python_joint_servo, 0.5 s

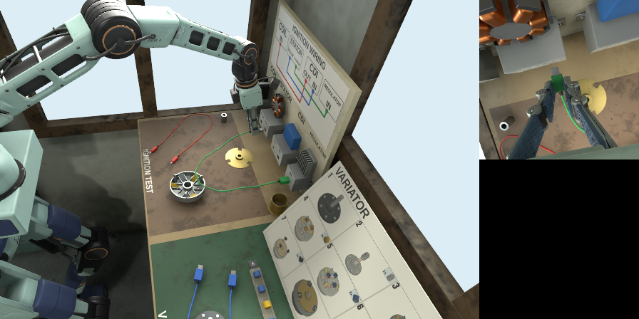R joints -11 58 11 60 -18 50 26, 716 189 93, 24 0 -97, 0 -100 0, 17. Torso joints 363. Base. Camera 399 -579 796, 24 65 -72, 96 -26 9
arm.servo_j([-0.196, 1.020, 0.200, 1.049, -0.310, 0.871, 0.458])
arm.gripper.move(0.017)
torso.move(0.363)
base.move(0.000, 0.000, 0.000)

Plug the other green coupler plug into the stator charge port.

arm.servo_j([-0.196, 1.045, 0.202, 0.994, -0.308, 0.901, 0.445])
arm.gripper.move(0.000)
